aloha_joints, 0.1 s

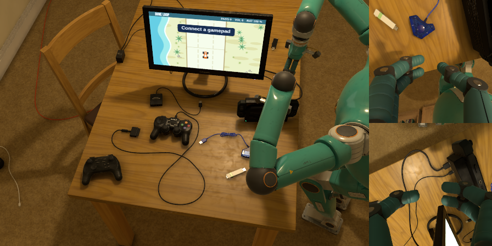R joints 139 55 -70 118 117 -95 6, 376 -41 943, 0 0 -100, 0 100 0, 31, tips 0 -25 129, 12 23 131, -12 23 131. L joints 106 87 -33 136 -58 108 -7, 339 229 935, 0 0 -100, 0 -100 0, 20, tips 0 19 145, 12 -18 147, -12 -18 147. Torso joints 305. Base. Camera 173 1013 2097, 32 -46 -83, -86 -50 -6
[1.851, 1.513, -0.570, 2.367, -1.008, 1.890, -0.131, 0.16, 0.000, 0.019, 0.145, 0.012, -0.018, 0.147, -0.012, -0.018, 0.147, 2.433, 0.960, -1.216, 2.053, 2.041, -1.662, 0.109, 0.25, 0.000, -0.025, 0.129, 0.012, 0.023, 0.131, -0.012, 0.023, 0.131, 0.305, 0.000, 0.000, 0.000]

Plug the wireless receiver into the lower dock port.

[1.855, 1.507, -0.573, 2.365, -1.008, 1.893, -0.126, 0.16, 0.000, 0.020, 0.146, 0.012, -0.018, 0.146, -0.012, -0.018, 0.146, 2.431, 0.964, -1.216, 2.056, 2.041, -1.661, 0.108, 0.24, 0.000, -0.025, 0.129, 0.012, 0.023, 0.131, -0.012, 0.023, 0.131, 0.305, 0.002, 0.027, 0.060]
